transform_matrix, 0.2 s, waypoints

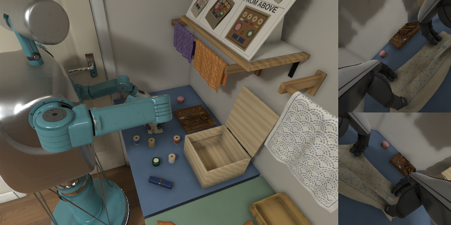R 467 -18 15, -1 -2 -100, 98 -22 0, 35, tips 15 22 124, 21 72 125, 4 72 125. L 501 148 15, 1 1 -100, -98 19 0, 56, tips 15 -10 125, 21 -81 125, 4 -82 125. Base. Camera 119 -704 807, 41 63 -67, 85 -53 2
right matrix: 0.221 0.975 -0.007 0.467 0.975 -0.221 -0.018 -0.018 -0.019 -0.003 -1.000 0.015; gripper: 0.035; thumb: 0.015 0.022 0.124; index: 0.021 0.072 0.125; middle: 0.004 0.072 0.125
left matrix: -0.192 -0.981 0.006 0.501 -0.981 0.192 0.014 0.148 -0.015 -0.004 -1.000 0.015; gripper: 0.056; thumb: 0.015 -0.010 0.125; index: 0.021 -0.081 0.125; middle: 0.004 -0.082 0.125
base: 0.000 0.000 0.000

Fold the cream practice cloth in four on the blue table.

right matrix: 0.216 0.976 -0.009 0.466 0.976 -0.216 -0.016 -0.019 -0.017 -0.006 -1.000 0.011; thumb: 0.015 0.021 0.124; index: 0.021 0.071 0.125; middle: 0.004 0.072 0.126
left matrix: -0.198 -0.980 0.002 0.499 -0.980 0.198 0.010 0.148 -0.010 0.000 -1.000 0.009; thumb: 0.016 -0.009 0.124; index: 0.021 -0.079 0.125
